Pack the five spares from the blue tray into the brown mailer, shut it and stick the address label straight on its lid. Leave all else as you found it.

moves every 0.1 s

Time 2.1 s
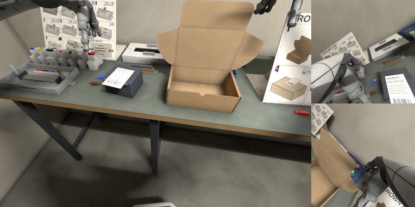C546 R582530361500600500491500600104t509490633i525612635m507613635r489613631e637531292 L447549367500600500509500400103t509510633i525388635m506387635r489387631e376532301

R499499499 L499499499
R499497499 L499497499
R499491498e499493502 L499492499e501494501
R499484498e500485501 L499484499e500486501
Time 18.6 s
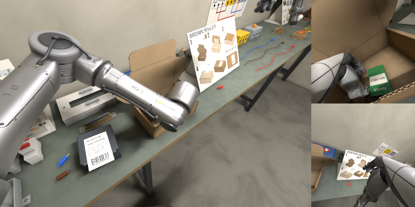C546 R581529361500600500491500600104t509490633i525612635m507613635r489613631e636530293 L504624346500600500568500427039t514477634i525421635m506422635r489421631e437546329

L506499511
L506499511
L506499510500499499500
L505499508
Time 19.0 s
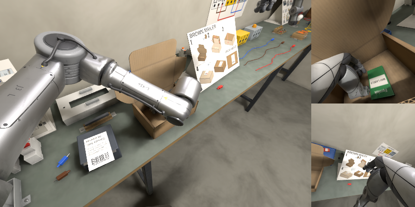C546 R581529361500600500491500600104t509490633i525612635m507613635r489613631e636530293 L507624350500600499569499428040t514478634i525421635m506421635r489421631e440546329

L503499505501499500500e506498500
L501499503
hold
hold
hold
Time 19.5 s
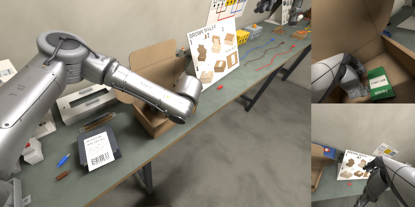C546 R581529361500600500491500600104t509490633i525612635m507613635r489613631e637530293 L507624352500600500570500428040t514478634i525421635m506421635r489421631e442546329

hold
hold
L499500499
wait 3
L499487496t499504500i500496500m500495500r500495500
L499474492t499507500i500491500m500491500r500492500e498482499
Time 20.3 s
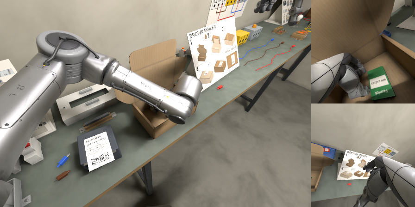C546 R581529361500600500491500600104t509490633i525612635m507613635r489613631e637530293 L507623351500600500570500428041t514478634i525421635m506421635r489420631e441545329

L501459490500501500500t498510500i500489500m500489500r500489500e502460496
L504450490500504499500t498511500i500489500m500489500r500489500e501453494
L507444489499509498500t498511500i500489500m500489500r500489500e496456492
L507444489499513497500t498511500i500489500m500489500r500489500
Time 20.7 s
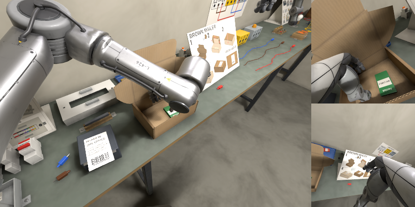C546 R581529361500600500491500600104t509490633i525612635m507613635r489613631e636530293 L509603348502600500565499424067t512491634i525407635m506407635r489406631e440527326

L507445489499516497500t498511500i500489500m500489500r500489500
L506445489499518496500t498512500i500489500m500489500r500489500
L506445490499518496500i500492500m500492500r500491500
L506444491499518496500t499505500m500495500r500495500
